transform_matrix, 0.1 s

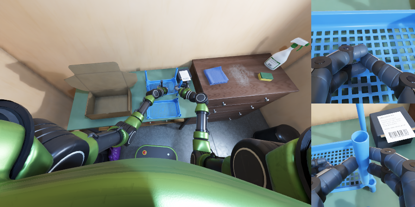R 613 -148 933, 84 15 -51, 14 -99 -5, 8, tips 0 -14 144, 12 12 147, -12 12 146. L 673 -10 805, 75 3 -66, 3 -100 0, 0, tips 0 5 143, 12 -3 146, -12 -2 143. Base. Camera 92 4 1662, 44 3 -90, 7 -100 0
right matrix: 0.517 0.142 0.844 0.613 0.027 -0.988 0.149 -0.148 0.856 -0.055 -0.514 0.933; gripper: 0.008; thumb: 0.000 -0.014 0.144; index: 0.012 0.012 0.147; middle: -0.012 0.012 0.146
left matrix: 0.661 0.034 0.749 0.673 0.023 -0.999 0.025 -0.010 0.750 0.000 -0.662 0.805; gripper: 0.000; thumb: 0.000 0.005 0.143; index: 0.012 -0.003 0.146; middle: -0.012 -0.002 0.143
base: 0.000 0.000 0.000

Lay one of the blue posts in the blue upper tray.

right matrix: 0.687 -0.076 0.723 0.594 -0.229 -0.967 0.115 -0.132 0.690 -0.245 -0.681 0.920; gripper: 0.000; thumb: 0.000 0.007 0.134; index: 0.012 -0.007 0.138; middle: -0.012 -0.007 0.138
left matrix: 0.671 0.032 0.741 0.669 0.020 -0.999 0.025 -0.010 0.741 -0.002 -0.672 0.795; index: 0.012 -0.002 0.146; middle: -0.012 -0.006 0.146
